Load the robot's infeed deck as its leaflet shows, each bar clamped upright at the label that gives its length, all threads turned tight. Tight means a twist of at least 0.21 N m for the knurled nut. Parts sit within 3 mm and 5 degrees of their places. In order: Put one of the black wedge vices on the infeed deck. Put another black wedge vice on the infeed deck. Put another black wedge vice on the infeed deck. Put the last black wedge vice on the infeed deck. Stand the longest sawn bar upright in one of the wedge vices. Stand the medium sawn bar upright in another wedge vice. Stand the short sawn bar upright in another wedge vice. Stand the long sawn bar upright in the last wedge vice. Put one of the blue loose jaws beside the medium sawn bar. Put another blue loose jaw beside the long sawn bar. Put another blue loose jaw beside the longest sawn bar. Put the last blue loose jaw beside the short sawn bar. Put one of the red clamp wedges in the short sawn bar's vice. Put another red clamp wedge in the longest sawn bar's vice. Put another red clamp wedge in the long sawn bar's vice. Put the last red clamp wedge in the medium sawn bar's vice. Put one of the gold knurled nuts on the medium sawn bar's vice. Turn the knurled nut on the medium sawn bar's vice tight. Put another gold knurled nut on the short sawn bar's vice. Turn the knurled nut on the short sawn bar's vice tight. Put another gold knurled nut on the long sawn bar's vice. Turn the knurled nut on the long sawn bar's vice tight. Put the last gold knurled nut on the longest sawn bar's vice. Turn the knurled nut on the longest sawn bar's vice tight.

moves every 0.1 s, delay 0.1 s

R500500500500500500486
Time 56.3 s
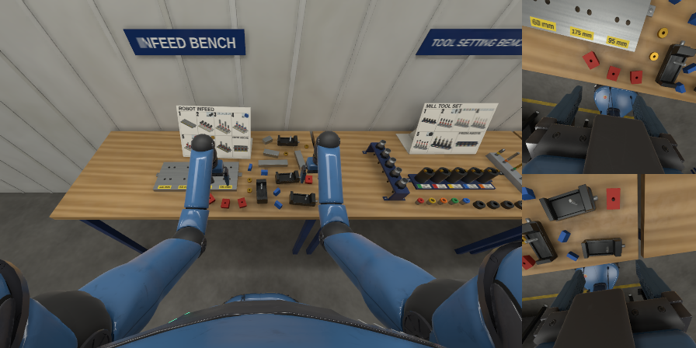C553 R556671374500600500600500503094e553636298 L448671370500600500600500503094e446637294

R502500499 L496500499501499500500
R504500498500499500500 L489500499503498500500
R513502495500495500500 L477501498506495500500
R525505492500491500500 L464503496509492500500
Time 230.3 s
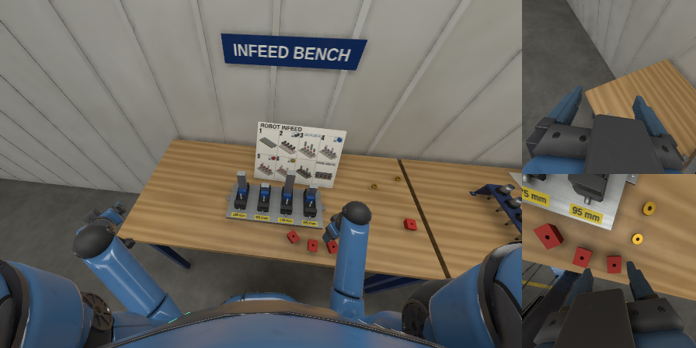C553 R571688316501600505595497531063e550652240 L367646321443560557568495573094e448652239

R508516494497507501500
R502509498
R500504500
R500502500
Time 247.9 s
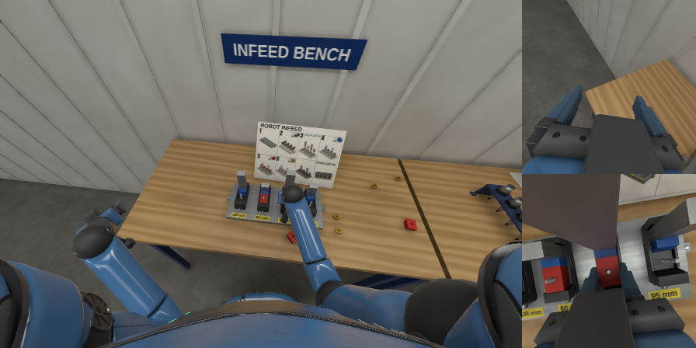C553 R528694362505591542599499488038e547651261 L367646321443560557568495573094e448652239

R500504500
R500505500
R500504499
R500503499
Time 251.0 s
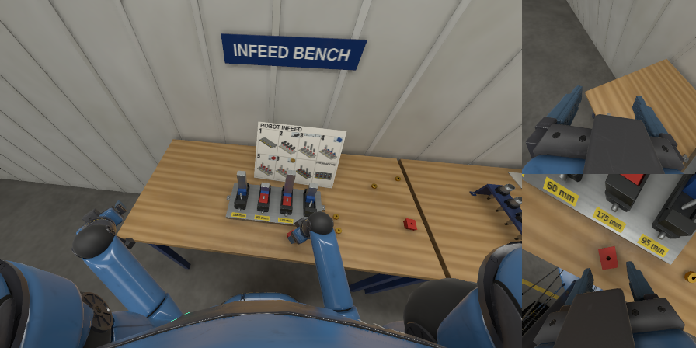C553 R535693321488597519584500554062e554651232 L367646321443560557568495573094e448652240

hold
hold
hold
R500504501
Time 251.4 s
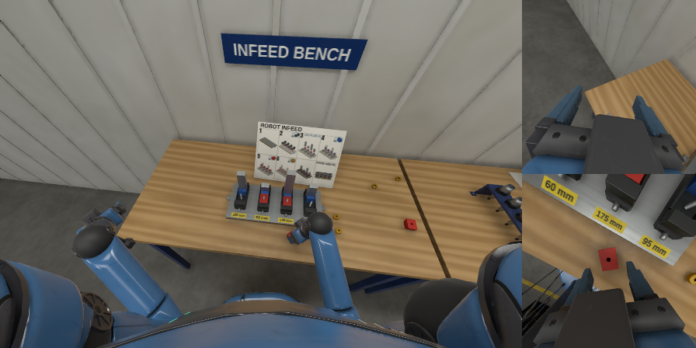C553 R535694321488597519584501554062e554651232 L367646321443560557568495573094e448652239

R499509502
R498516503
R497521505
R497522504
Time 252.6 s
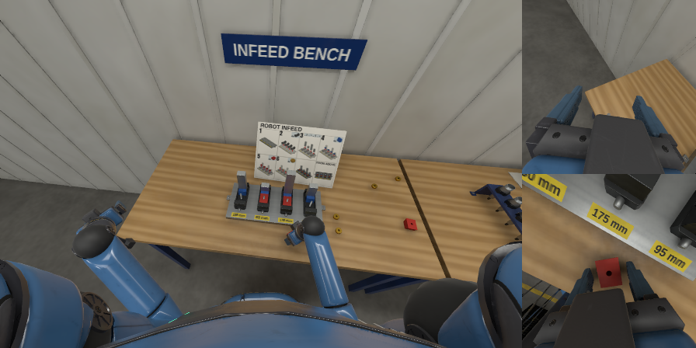C553 R533707323488598519584500554062e554651233 L367646321443560557568495573094e448652239

hold
R501500500500500500460
R500500500500500500460
hold
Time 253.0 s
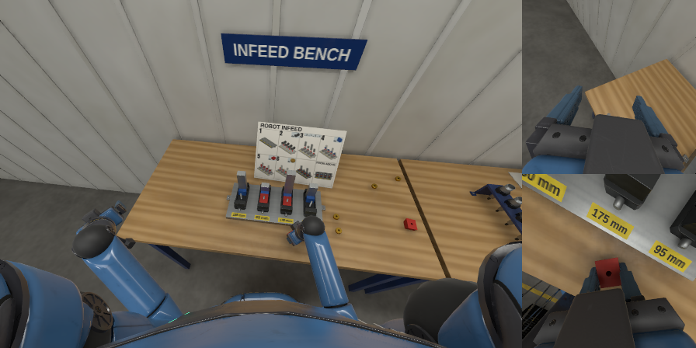C553 R533707323488598519584500554038e554651234 L367646321443560557568495573094e448652239

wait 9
R500497499
R499492499
R499481501
R497471503500501500500
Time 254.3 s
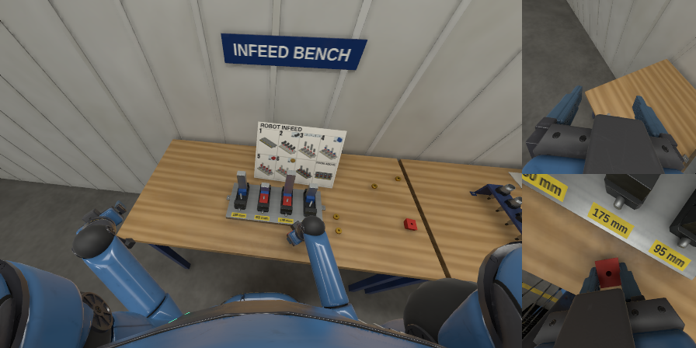C553 R533706323488598518584500554038e554651233 L367646321443560557568495573094e448652239

R488465509500504500500
R478465517499507500500
R468468525498510500500
R460471531498513500500
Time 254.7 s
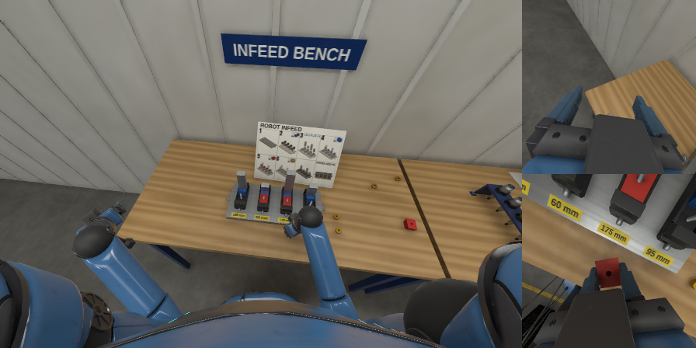C553 R528692327490598519587500549038e553652241 L367646321443560557568495573094e448652239

R455476535499515499500
R452480536499517499500
R452482536500517500500
R452483536501517501500
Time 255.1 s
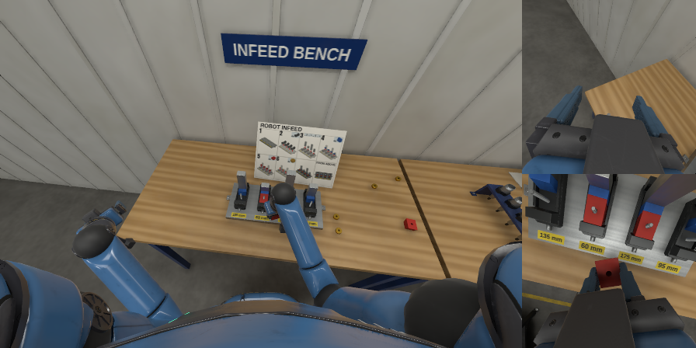C553 R509682341495598518596499528038e544651262 L367646321443560557568495573094e448652239

R453488536502517501500
R453494536502517500500
R454502535502514500500
R459508532502511501500
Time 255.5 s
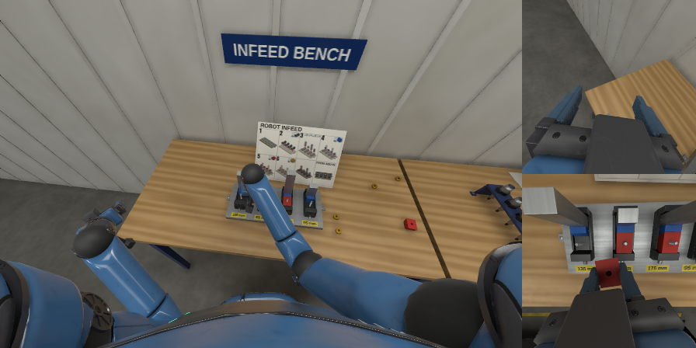C553 R488678357501598520600499502038e529642281 L367646321443560557568495573094e448652239

R470513522502508501500
R482515513502505501500
R493512506
R500507502
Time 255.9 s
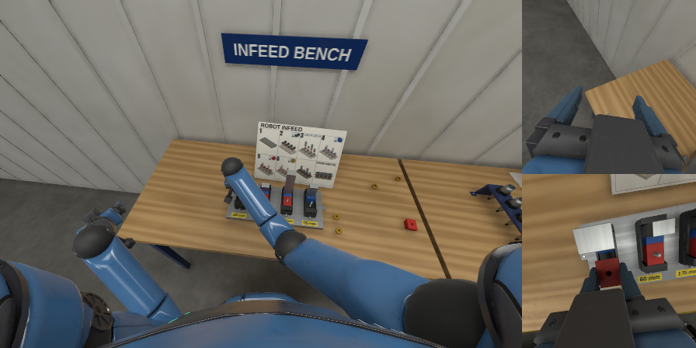C553 R474683367503598521599499488038e520634290 L367646321443560557568495573094e449652239

R501503500
hold
hold
hold
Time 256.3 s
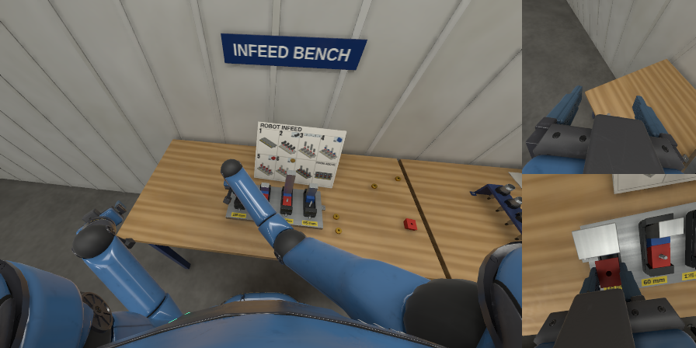C553 R473685368502598522599500488038e519634291 L367646321443560557568495573094e448652239

hold
R501499499
hold
R501500500
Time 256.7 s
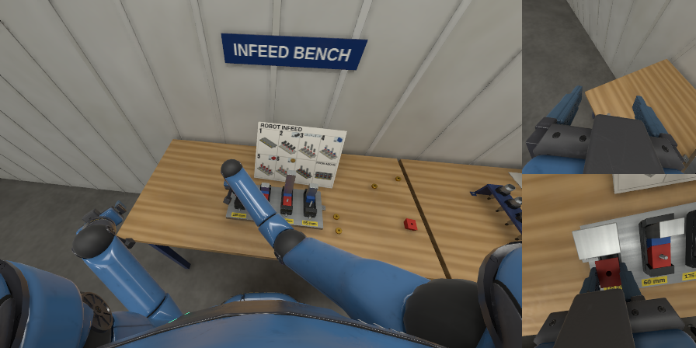C553 R474685368503598522599500488038e519634291 L367646321443560557568495573094e448652239

R501502501
R501503500
R500504500
R500504500
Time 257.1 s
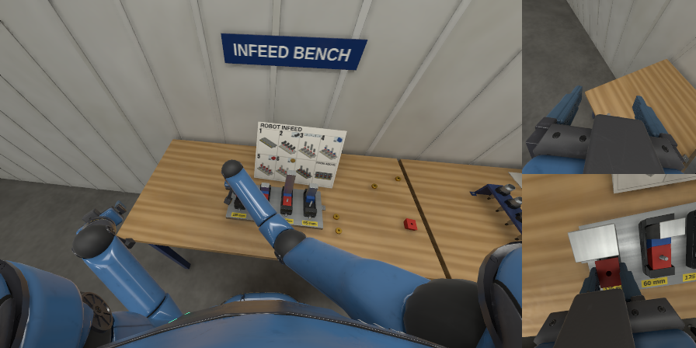C553 R474687368503598522599500488038e520634291 L367646321443560557568495573094e448652239

R500504499
R501504499
R500505500
R500505500
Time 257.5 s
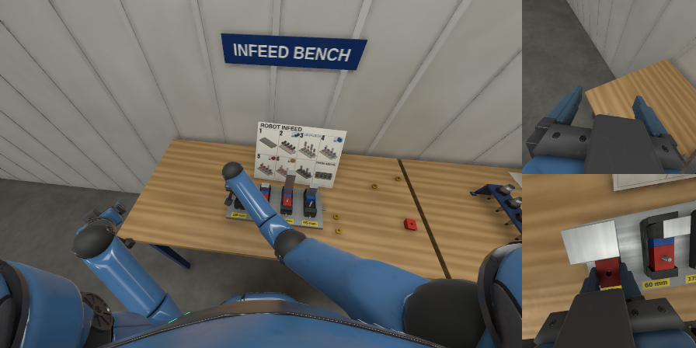C553 R474689368503598522599500488038e520634291 L367646321443560557568495573094e448652239

R500504500
R500504499
R500504499
R500504499
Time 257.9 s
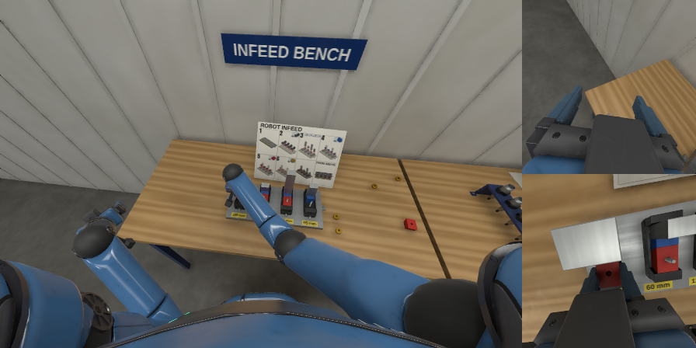C553 R474692368503598522599500488038e520634291 L367646321443560557568495573094e448652239

R500504500
R500504500
R500504500
R500504499
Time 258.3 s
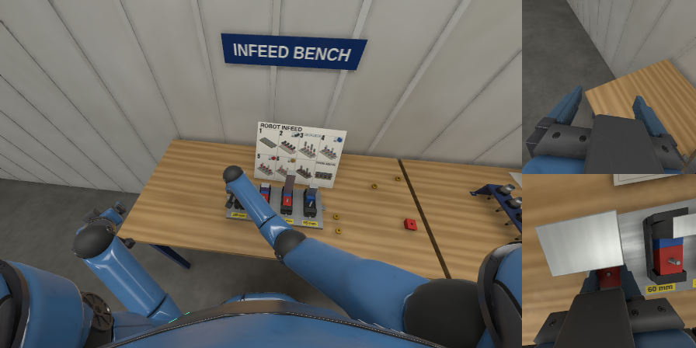C553 R474694368503598522599500488038e520634291 L367646321443560557568495573094e448652239

R500504499
R500504499
R500504500
R500504500
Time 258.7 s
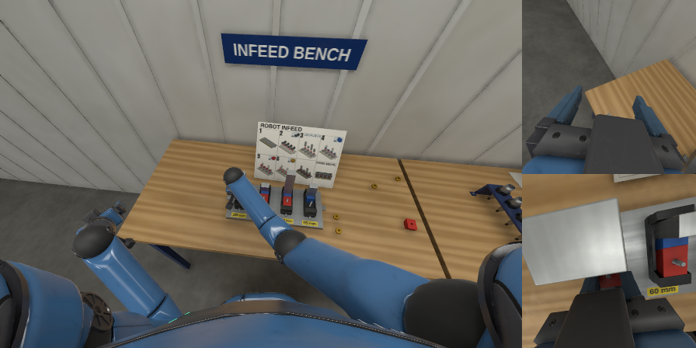C553 R474697368503598522599500488038e520634291 L367646321443560557568495573094e448652239

hold
hold
hold
R500501500500500500511
hold
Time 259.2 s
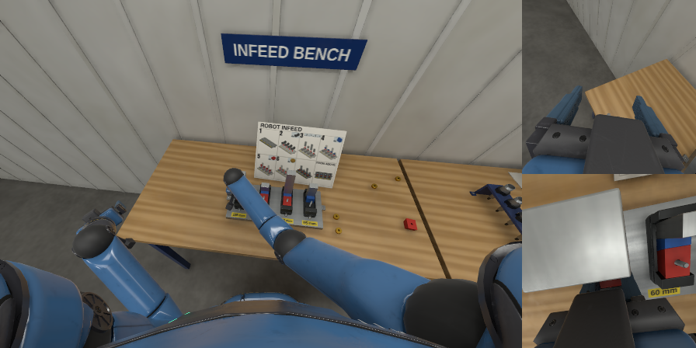C553 R474698369503598522599500488038e519634291 L367646321443560557568495573094e448652239

hold
hold
hold
hold
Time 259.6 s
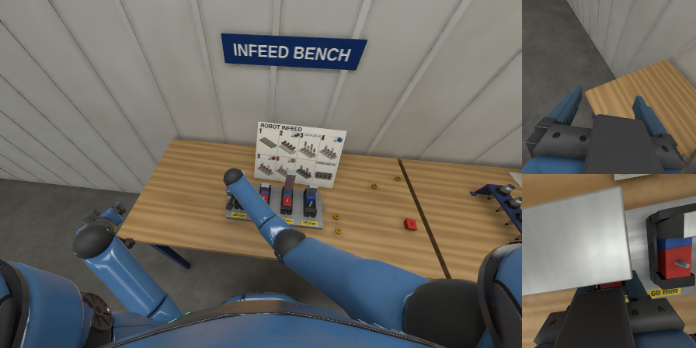C553 R474698369503598522599500488049e519634291 L367646321443560557568495573094e448652239

R501496499
R501491498
R500481495
R503471492
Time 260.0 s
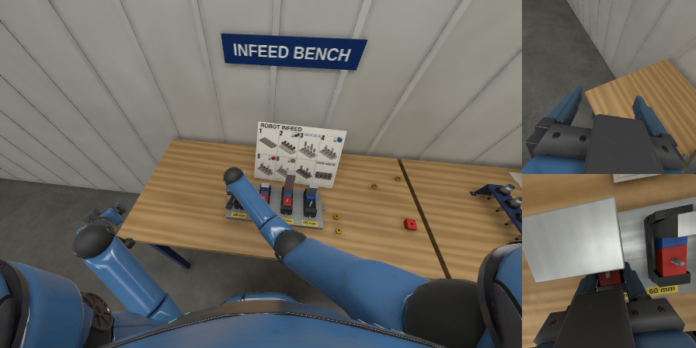C553 R474695368503597522599500488049e520634291 L367646321443560557568495573094e448652239

R513468491
R525471490499501500513
R541477488
R554482488499501501500
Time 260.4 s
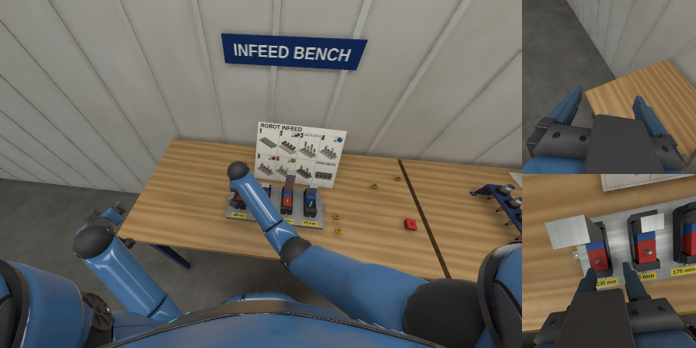C553 R482682364502598522599500488049e524638287 L367646321443560557568495573094e449652239

R562488488498501501500
R564493488498501501500
R565498488499501501500
R565502487500501501500
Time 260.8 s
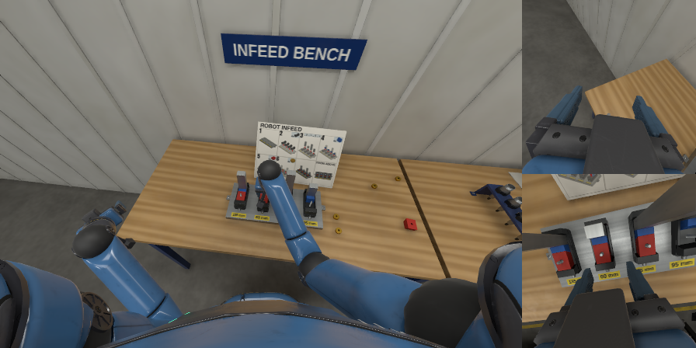C553 R508677359500598520599503487062e536645279 L367646321443560557568495573094e448652239

R565505488500501501500
R564508488500502501500
R564509488500502501500
R564510488501502501500
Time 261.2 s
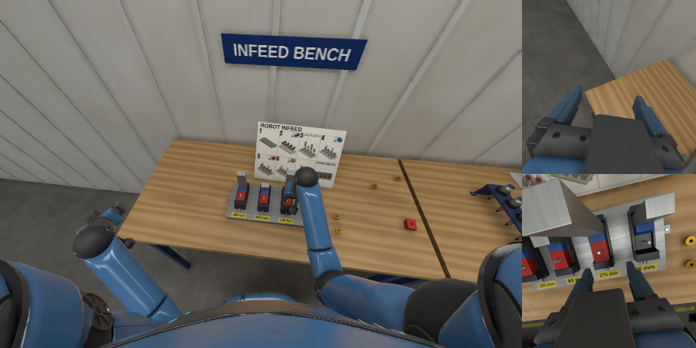C553 R536680353498598520599505485062e548650268 L367646321443560557568495573094e448652239

R564510489
R564510489502501500500
R565509489503502500500
R565509488504502500500
